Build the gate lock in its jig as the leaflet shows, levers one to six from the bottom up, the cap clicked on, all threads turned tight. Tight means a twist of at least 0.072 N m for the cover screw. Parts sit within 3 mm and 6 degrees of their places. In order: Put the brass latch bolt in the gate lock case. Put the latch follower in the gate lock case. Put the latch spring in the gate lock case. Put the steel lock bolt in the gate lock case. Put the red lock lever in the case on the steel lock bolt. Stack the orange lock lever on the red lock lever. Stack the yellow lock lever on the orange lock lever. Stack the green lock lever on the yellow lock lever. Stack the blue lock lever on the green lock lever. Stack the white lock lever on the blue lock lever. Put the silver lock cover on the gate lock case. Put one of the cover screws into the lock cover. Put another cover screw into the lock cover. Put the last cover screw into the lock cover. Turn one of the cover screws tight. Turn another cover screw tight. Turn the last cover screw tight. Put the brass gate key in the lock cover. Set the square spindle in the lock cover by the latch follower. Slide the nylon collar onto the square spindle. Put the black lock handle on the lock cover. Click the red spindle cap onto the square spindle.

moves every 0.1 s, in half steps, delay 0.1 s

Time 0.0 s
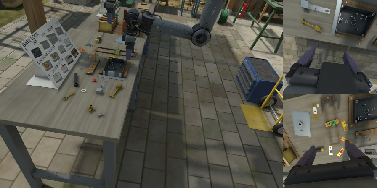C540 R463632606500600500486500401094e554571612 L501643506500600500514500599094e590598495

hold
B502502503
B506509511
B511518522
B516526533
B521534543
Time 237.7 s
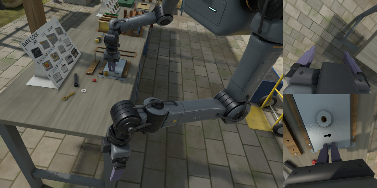C540 R473681520500600500600500497014e544589533 L491648336483598495470500596094e586605367

R500500500500390500500
R499500498500390500500
R500498500500392500500
R500498500498392501500e476468527
R500500500498392501500
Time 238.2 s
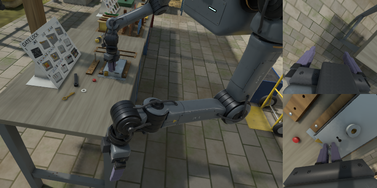C540 R473680520500600501553500585014e536579543 L491648336483598495470500596094e586605367

R500500500500390500500
R498500501500398500500
R497500500500438500500
R502500499
R502500499500498500500
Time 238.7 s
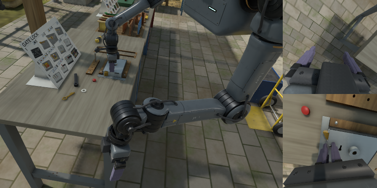C540 R473681519500600500476500597014e530572548 L491648336483598495470500596094e586605367

R500500500500500500486
hold
hold
hold
hold
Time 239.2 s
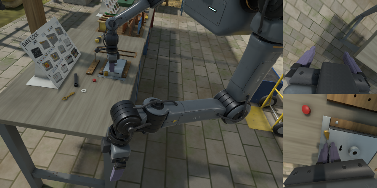C540 R473681520500600500476500597008e530572548 L491648336483598495470500596094e586605367

hold
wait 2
R500500497500546500500e516518491
R500500497500592500500
R500500497498608501500
R500500497497610500500
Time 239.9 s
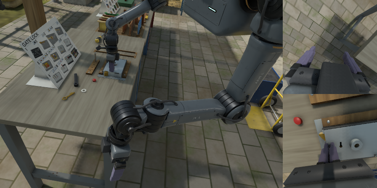C540 R473681520500600501520499598008e533575547 L491648336483598495470500596094e586605367

R500500497499612498500e530536471
R500500497500612500500
R500500497500612500500
R500500497497612500500e528538459
R500500497497610500500
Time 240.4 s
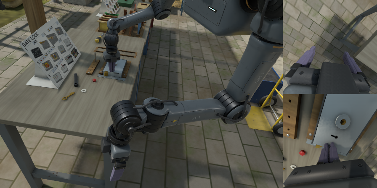C540 R473681520500600501595500532008e540584539 L491648336483598495470500596094e586605367

R500500497500610500500
R500498497500610500500e523538448
R500498497498610501500
R500500497498612501500
R500500497497612500500
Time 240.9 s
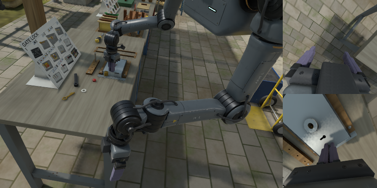C540 R473681520499600501575501434008e547594526 L491648336483598495470500596094e586605367

R500500497497610500500e515532426
R500500497499610498500
R500500497500610500500
R500500497498612501500
R500500497497612500500
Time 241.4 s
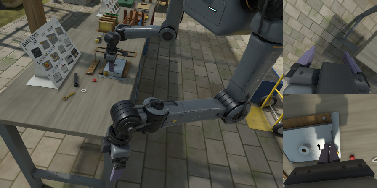C540 R473681520500600501481501402008e551601508 L491648336483598495470500596094e586605367

R500500497499610498500
R500500497500610500500
R500500497498612501500
R500500497498612501500
R500498497498612501500
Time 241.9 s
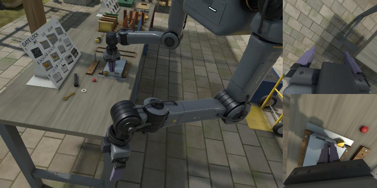C540 R473681520500600501406500467008e554604492 L491648336483598495470500596094e586605367

R500500497498612501500
R499500498500610500500
R500500500499610498500
R500500500498612501500
R499500498500612500500e494500484
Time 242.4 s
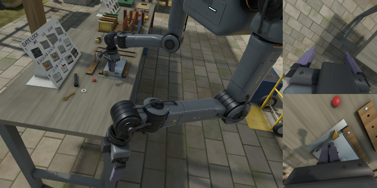C540 R473681520500600500424500565008e553605484 L491648336483598495470500596094e586605367

R502500499500610500500
R502500499500610500500
R502500499500610500500
R500500497499608498500
R499500498499600498500
